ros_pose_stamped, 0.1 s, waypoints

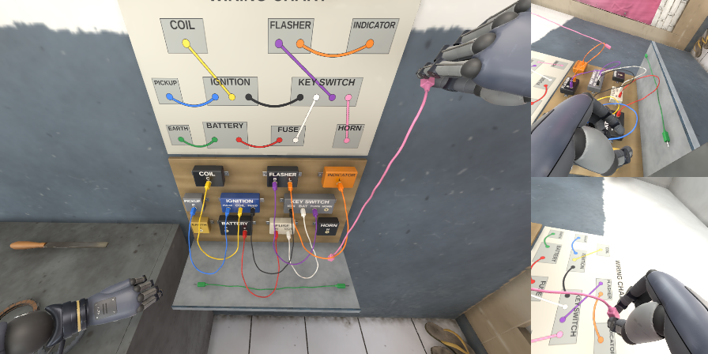R 437 -224 668, 95 10 -30, 3 91 41, 0, tips 16 38 125, 16 60 126, 6 45 63, -11 43 56, -22 42 51. L 390 290 152, 63 -23 -74, -6 94 -34, 9, tips 15 -30 124, 15 -64 125, 6 -44 74, -10 -40 66, -21 -39 60. Base. Head 0 39. Camera 136 -1 743, 78 -1 -62, -1 -100 0
right_pose: {position: {x: 0.4375, y: -0.2238, z: 0.6682}, orientation: {x: 0.134, y: 0.796, z: 0.160, w: 0.569}}
right_gripper: {position: 0.0000}
right_thumb: {thumb_x: 0.0165, thumb_y: 0.0384, thumb_z: 0.1246}
right_index: {index_x: 0.0156, index_y: 0.0596, index_z: 0.1265}
right_middle: {middle_x: 0.0062, middle_y: 0.0455, middle_z: 0.0628}
right_ring: {ring_x: -0.0106, ring_y: 0.0434, ring_z: 0.0558}
right_little: {little_x: -0.0218, little_y: 0.0424, little_z: 0.0508}
left_pose: {position: {x: 0.3900, y: 0.2899, z: 0.1516}, orientation: {x: -0.086, y: 0.929, z: -0.153, w: 0.326}}
left_gripper: {position: 0.0093}
left_thumb: {thumb_x: 0.0146, thumb_y: -0.0298, thumb_z: 0.1241}
left_index: {index_x: 0.0154, index_y: -0.0642, index_z: 0.1253}
left_middle: {middle_x: 0.0063, middle_y: -0.0440, middle_z: 0.0744}
left_ring: {ring_x: -0.0100, ring_y: -0.0402, ring_z: 0.0661}
left_little: {little_x: -0.0211, little_y: -0.0387, little_z: 0.0597}
base: {forward: 0.0000, left: 0.0000, turn_left: 0.000}
head: {pan: -0.008, tilt: 0.672}

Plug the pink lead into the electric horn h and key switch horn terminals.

right_pose: {position: {x: 0.4395, y: -0.2233, z: 0.6702}, orientation: {x: 0.134, y: 0.796, z: 0.160, w: 0.569}}
right_gripper: {position: 0.0003}
right_thumb: {thumb_x: 0.0178, thumb_y: 0.0553, thumb_z: 0.1185}
right_index: {index_x: 0.0183, index_y: 0.0420, index_z: 0.1201}
right_middle: {middle_x: 0.0069, middle_y: 0.0446, middle_z: 0.0628}
right_ring: {ring_x: -0.0108, ring_y: 0.0435, ring_z: 0.0554}
right_little: {little_x: -0.0213, little_y: 0.0424, little_z: 0.0511}
left_pose: {position: {x: 0.3899, y: 0.2897, z: 0.1518}, orientation: {x: -0.087, y: 0.928, z: -0.152, w: 0.329}}
left_gripper: {position: 0.0089}
left_thumb: {thumb_x: 0.0145, thumb_y: -0.0306, thumb_z: 0.1239}
left_index: {index_x: 0.0155, index_y: -0.0637, index_z: 0.1254}
left_middle: {middle_x: 0.0063, middle_y: -0.0441, middle_z: 0.0742}
left_ring: {ring_x: -0.0103, ring_y: -0.0406, ring_z: 0.0653}
left_little: {little_x: -0.0212, little_y: -0.0391, little_z: 0.0594}
